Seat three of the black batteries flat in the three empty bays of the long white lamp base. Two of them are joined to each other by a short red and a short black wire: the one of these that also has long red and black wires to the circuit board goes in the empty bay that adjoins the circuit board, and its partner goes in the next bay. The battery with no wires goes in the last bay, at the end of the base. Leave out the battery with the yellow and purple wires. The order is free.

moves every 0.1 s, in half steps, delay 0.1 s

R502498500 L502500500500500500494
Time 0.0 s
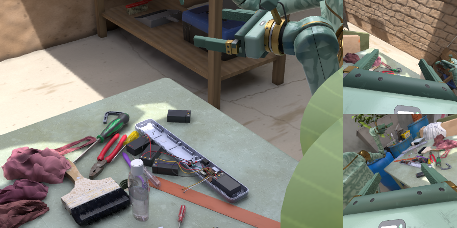C532 R518643649497516401403522506110e579677708 L515610517416507553552489584110e585674471

L488512514499500498500
L465530532497500495491
R500500500 L444548550495500495500
L432560563496500493491
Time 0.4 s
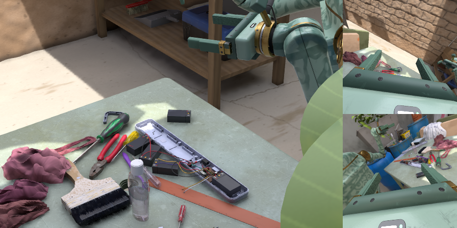C532 R518643649497516401403522506110e579677708 L510615522416510553552489585095e585673471

L429570569494500490500
L429576569494498492494
L438576558494498492500
L451572545492500490500
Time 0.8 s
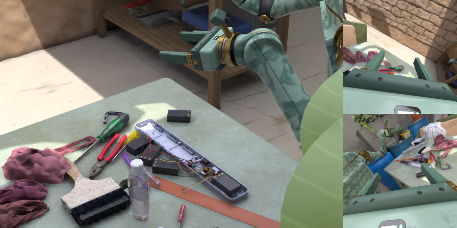C532 R518643649497516401403522506110e579677708 L493631536416518552551489586080e581669470

L465560532493500488500
L478548521491500487500
L483546516489500485500
L484552514488498482497
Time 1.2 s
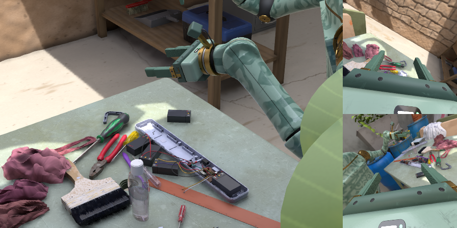C532 R518643649497516401403522506110e579677708 L486644542418529550549490587080e575666471

L482560514486498482497
L484566513486500480500
L485572511485500478500
L487578509481498477500
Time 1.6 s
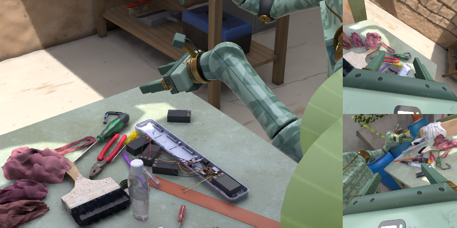C532 R518643649497516401403522506110e579677708 L482658545423546545547492588077e570665473

L490578508482498475500
L490572506482498475500
L491572504484498475500
L490576506485498478500
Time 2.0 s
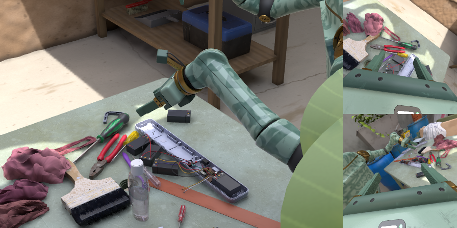C532 R518643649497516401403522506110e579677708 L479675546433565536544495590077e563666478

L493570504485498480500
L495560503486498482500
L498550501487500484500
L498542501489500485500
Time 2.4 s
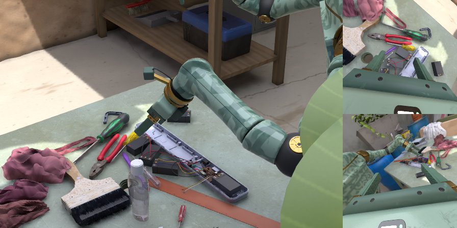C532 R518643649497516401403522506110e579677708 L477690547444578528542498591077e558668483

L498532500493498488500
L500524500494498492500
L500516500495500495500
L502510500497500495500
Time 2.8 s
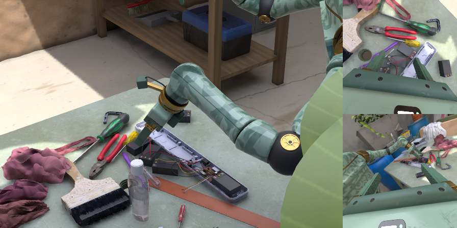C532 R518643649497516401403522506110e579677708 L476697547450583523541500591077e554669486

L502506500
hold
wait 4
L502496500
hold
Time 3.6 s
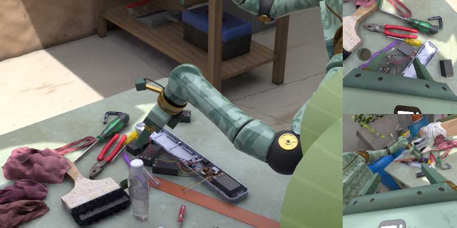C532 R518643649497516401403522506110e579677708 L476698547451585522541500591077e554669487

hold
L502502499500500500497
L503516497500496500500
L505530495500494500500
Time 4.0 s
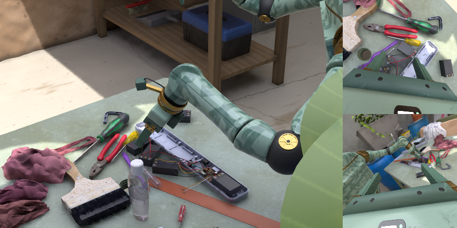C532 R518643649497516401403522506110e579677708 L476698547451585522541500591074e554669487

L505536497
L502534499500498500500
L502528500
L502522500
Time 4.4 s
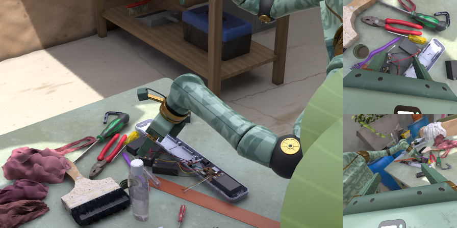C532 R518643649497516401403522506110e579677708 L477705546451585521538499592074e556672487

L500514498
L500508498
hold
L502500500
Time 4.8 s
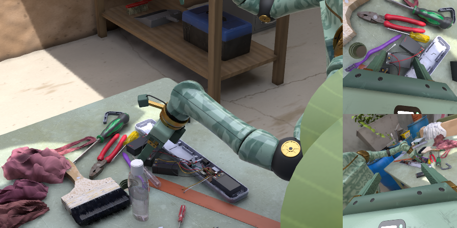C532 R518643649497516401403522506110e579677708 L477709546451585521538500592074e556674487

L502500500500500500460
L502500500500500500460
L500500500500500500460
L500500500500500500490
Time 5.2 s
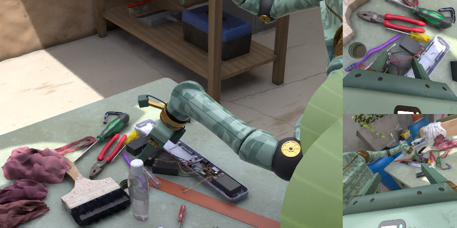C532 R518643649497516401403522506110e579677708 L477709546451585521538500592065e557674487

L500500500500500500490
L500500500500500500490
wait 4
L500482498
L502466499
L504462501500494502500
L507468504500486502500
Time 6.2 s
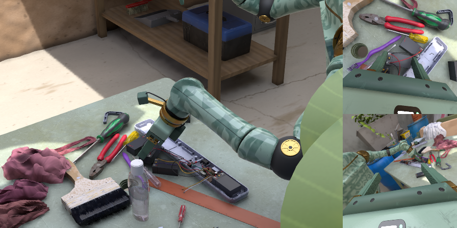C532 R518643649497516401403522506110e579677708 L477706546451585521538499592065e556673487

L511480505498474500500
L517490504499462498500e483486508
L521494505500454498500e475462502
L522496503498452500500e465430499
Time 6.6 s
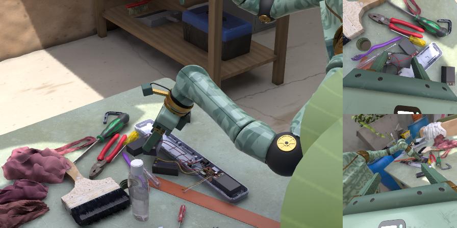C532 R518643649497516401403522506110e579677708 L479702547448585510519500598065e553670488

L520498501498452500500e460416504
L521496497498452500500e462418513
L523500491499452498500e466432520
L524498487499450498500e469446523
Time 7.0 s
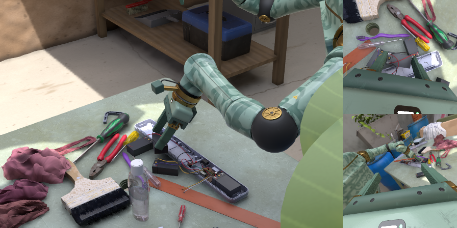C532 R518643649497516401403522506110e579677708 L484701548447584491483500598065e545654489

L529500483498450500500e476458521
L536500480498454500500e483468516
L538502489500464500500e488476514
L535504501500476498500e490486514
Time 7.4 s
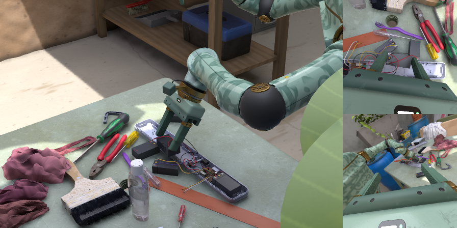C532 R518643649497516401403522506110e579677708 L490701544454584472448500586065e540645493

L528504511e490492516
L522504518e490494514
L516502517500500500500e490494514
L508500510e493492511
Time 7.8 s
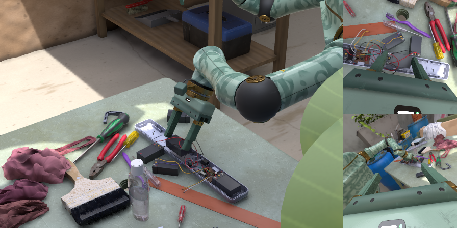C532 R518643649497516401403522506110e579677708 L496703546458585468439500580065e538642496

Le497490505
L502498500
hold
hold
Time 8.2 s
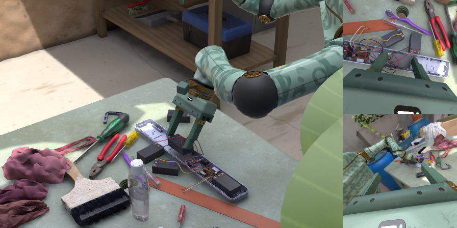C532 R518643649497516401403522506110e579677708 L497703547458585468439500580065e537641498

L501502502503498503500e500498498
L501508504507498506500e503500495
L501514502e503502497
L502518500e500502500
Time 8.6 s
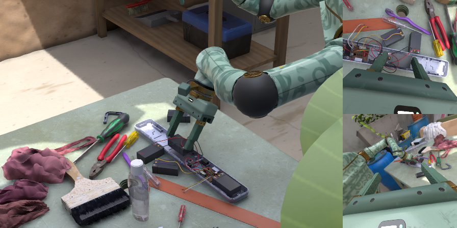C532 R518643649497516401403522506110e579677708 L497704548456585470439496579065e537641497

L502516500502500500500e498498501
L502510500e498494501
L502506500e497492503
L502504500e499494504
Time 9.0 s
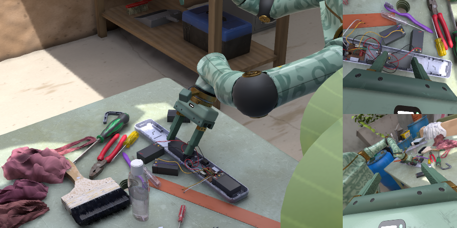C532 R518644649497516401403522506110e579677708 L497708548455585471439495579065e537640498

hold
hold
hold
hold
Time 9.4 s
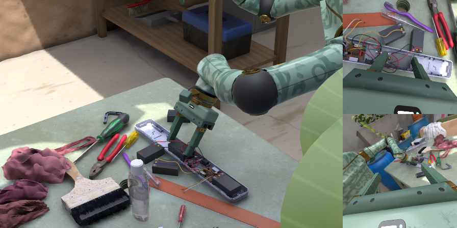C532 R518643649497516401403522506110e579677708 L497708548455585471439495579065e537639498

L500502498
L500504498e498492501
Le497492503
hold
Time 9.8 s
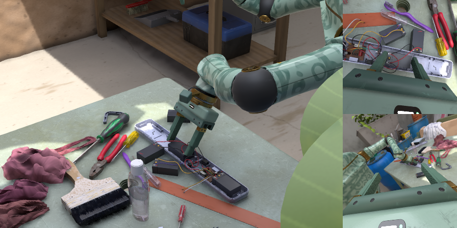C532 R518643649497516401403522506110e579677708 L497708548455584470439495579065e537639499

hold
hold
L500500498
L500498498
L503498497
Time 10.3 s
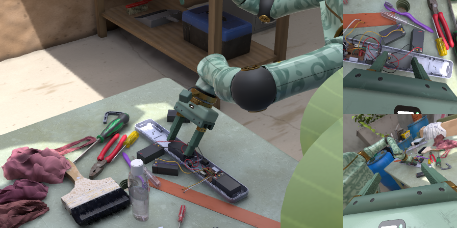C532 R518643649497516401403522506110e579677708 L497708548455584470439495579065e536638499

L503498497500500500500
L502500499495500497500
L500502502491500494510
L500500502495500497508
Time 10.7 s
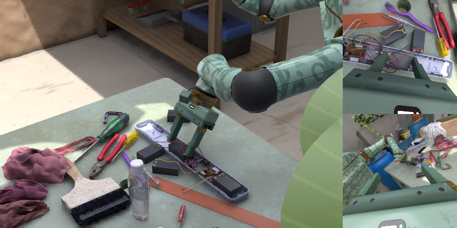C532 R518643649497516401403522506110e579677708 L497708547456585470439497579065e536638499

L500500500
hold
L502496500
L500478500
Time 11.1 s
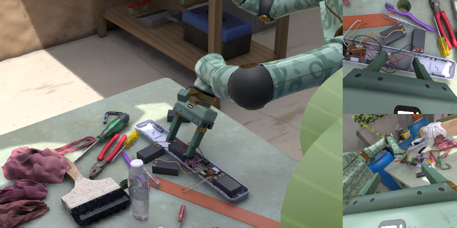C532 R518643649497516401403522506110e579677708 L497709548458585468439500579073e535637500

L496456499500500500493
L480448497500498500500
L460454496498494500486
L433476495500492500500
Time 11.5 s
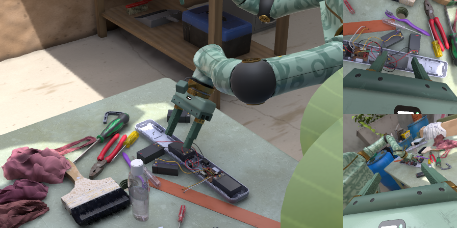C532 R518643649497516401403522506110e579677708 L495701547458585468438499579066e536633500

L417500493500490500494
L430508492500490500500
L453506496
L476502498500498502500
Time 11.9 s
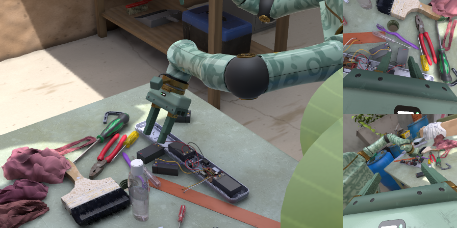C532 R518643649497516401403522506110e579677708 L480699546461585464433501574046e533634505

L490500498500498502500
L496500499
hold
hold
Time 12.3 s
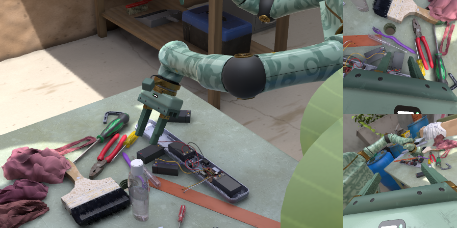C532 R518643649497516401403522506110e579677708 L476699546461585464432500573046e533635506

hold
L502512500500500500497
L501528502500500500497
L501532502
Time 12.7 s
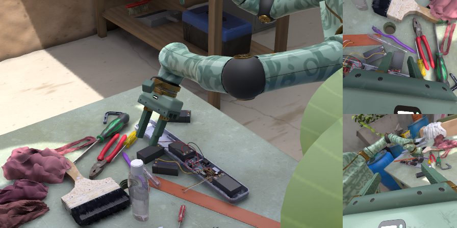C532 R518643649497516401403522506110e579677708 L476702546461585464432500573043e532635507

L502530500
L502524500
L502520500
L500512500502502500500
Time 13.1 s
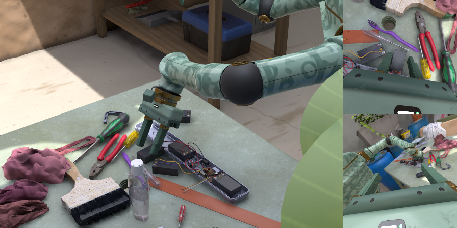C532 R518643649497516401403522506110e579677708 L476708546461585463432500573043e532639508

L500508498
L502502499500500500500
hold
hold
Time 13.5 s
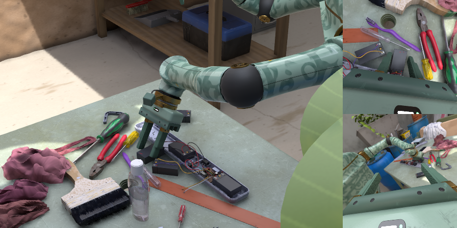C532 R518643649497516401403522506110e579677708 L476710546461585464432500574043e532641507

L500500500500500500460
L500500500500500500460
L502498500500500500460
hold
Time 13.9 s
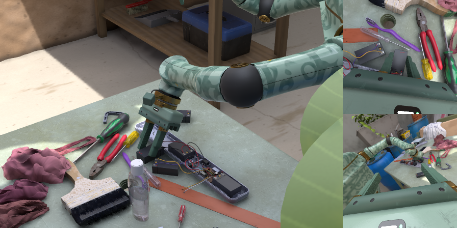C532 R518643649497516401403522506110e579677708 L476710546461585464432500574034e532641508

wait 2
L500480498
L500464500500502500500
L500470506500514500500
L499484512500526500500
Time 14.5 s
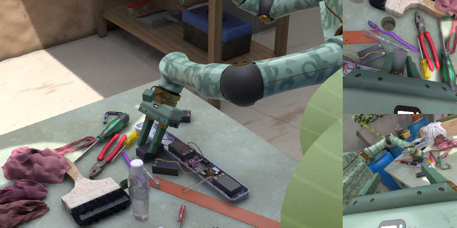C532 R518643649497516401403522506110e579677708 L476706546461585464433500574034e532639507

L499492518500540500500
L498496522502550500500
L500498525502554500500
L504498526502554500500e518498471
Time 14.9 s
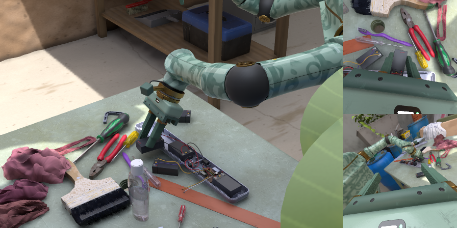C532 R518643649497516401403522506110e579677708 L475704550452585477456500590034e534638502

L506498524502554500500
L508496525502554500500
L508498525502554500500
L511498523502554500500
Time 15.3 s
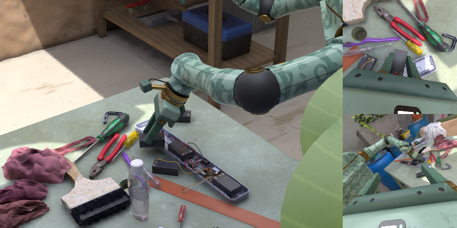C532 R518643649497516401403522506110e579677708 L476704555447585498496500600034e538638496

L513498522502554500500
L515496522502554500500
L519496523502554500500
L522498520500554500500e509494488
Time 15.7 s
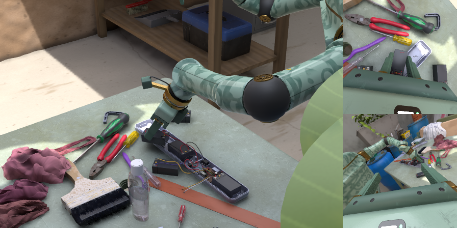C532 R518643649497516401403522506110e579677708 L479704560451585520537500593034e542639491

L522498518500552500500e509492488
L520498518502548500500e506496491
L519498513502538499500
L515498508500526498500
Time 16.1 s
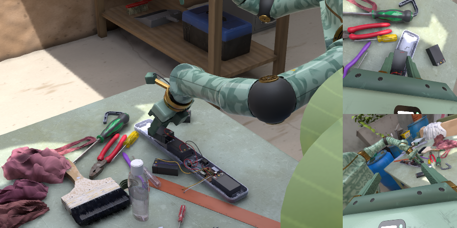C532 R518643649497516401403522506110e579677708 L483704565462585537570500572034e544638488

L509498504500514500500
L506498501500506500500
L502498500500504500500
hold
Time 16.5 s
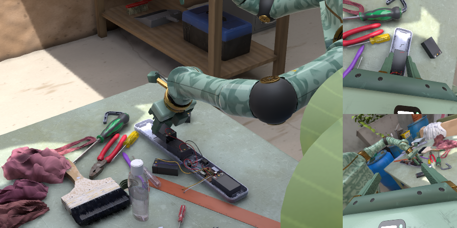C532 R518643649497516401403522506110e579677708 L485704566468585542579500562034e544639488

L502498500
hold
hold
L500504500503498503500
L502508500507498506500
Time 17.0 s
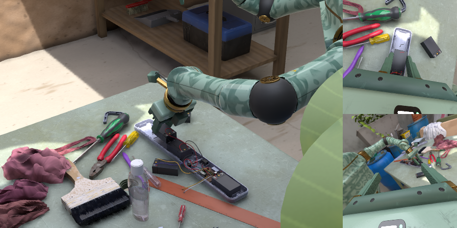C532 R518643649497516401403522506110e579677708 L485704566468585542579500561034e544639488

L502512499507498506500
L503514497
L502514499
L502510499
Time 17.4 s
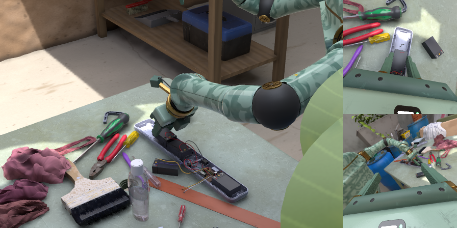C532 R518643649497516401403522506110e579677708 L485707566464582545578500562034e546641486

L502506499
L502504500
hold
hold
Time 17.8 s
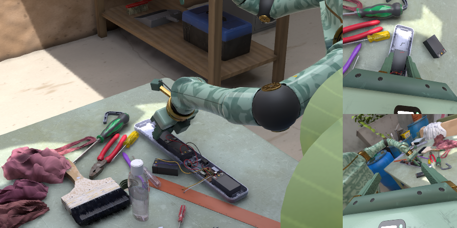C532 R518643649497516401403522506110e579677708 L486708566464582545578500562034e546642486

L502500500
L502498500
L502498499
L503498497
L502500499497500497500
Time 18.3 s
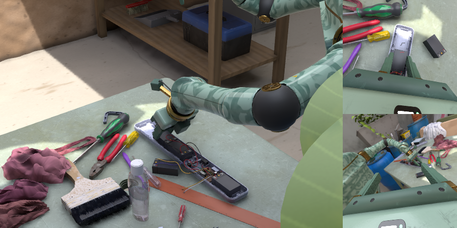C532 R518643649497516401403522506110e579677708 L486708565464582545578500562034e546642486

L500504502491500494510
L500502502493500494506
hold
hold
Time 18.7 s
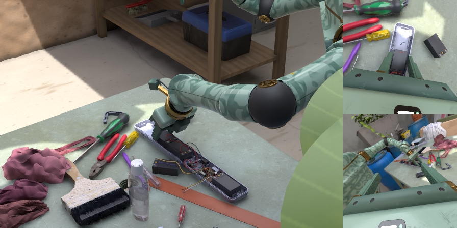C532 R518643649497516401403522506110e579677708 L486709566468585541578500562040e544641488

L502496500
L500480500
L500460500
L505448505500496500500
L507448514500490500504
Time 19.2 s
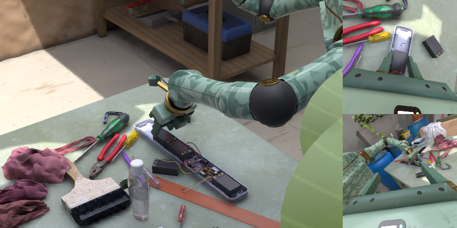C532 R518643649497516401403522506110e579677708 L486705566467585542578500562040e545639487

L511468530500474500500
L517492546498460500504
L519502554498454501500
L521504557500452502503e457492563
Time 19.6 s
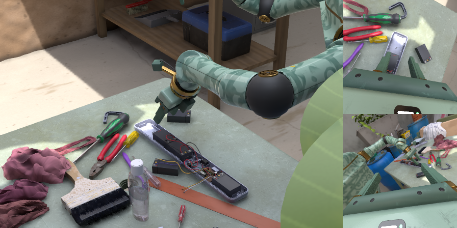C532 R518643649497516401403522506110e579677708 L488698572460585535565500576048e542636491

L523502555501452502500
L524502553500454502503
L524504552500454500500
L521504547500458500500
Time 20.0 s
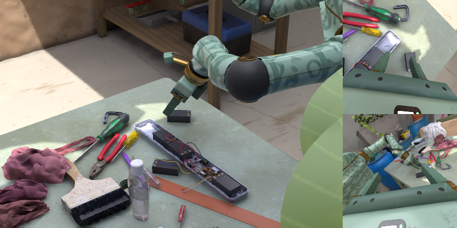C532 R518643649497516401403522506110e579677708 L492699584449584518535500594054e533635506

L516504535500470502500
L511502523500480502500
L507500512500488500500
L505500505500494500503
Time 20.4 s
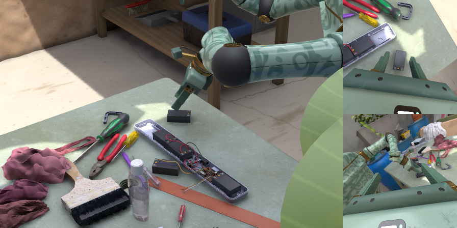C532 R518643649497516401403522506110e579677708 L496700592446584506511500599054e528635520

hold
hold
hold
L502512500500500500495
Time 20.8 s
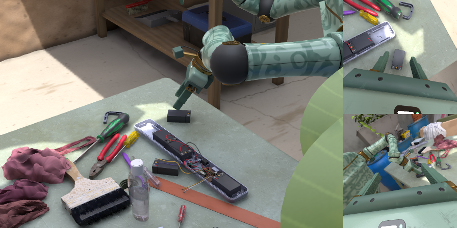C532 R518643649497516401403522506110e579677708 L496700593446584504508500600057e527635522

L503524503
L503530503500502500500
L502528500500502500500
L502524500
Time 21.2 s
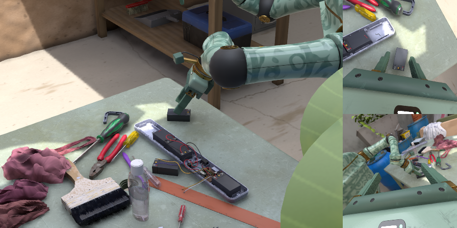C532 R518643649497516401403522506110e579677708 L496705594446584505509500600052e527638523

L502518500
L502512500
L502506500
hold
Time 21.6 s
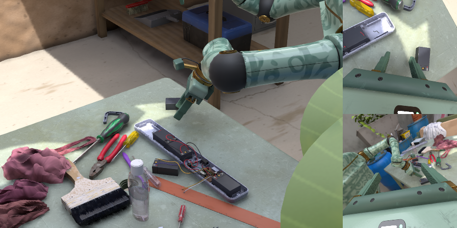C532 R518643649497516401403522506110e579677708 L496709594446584505509500600052e527641523

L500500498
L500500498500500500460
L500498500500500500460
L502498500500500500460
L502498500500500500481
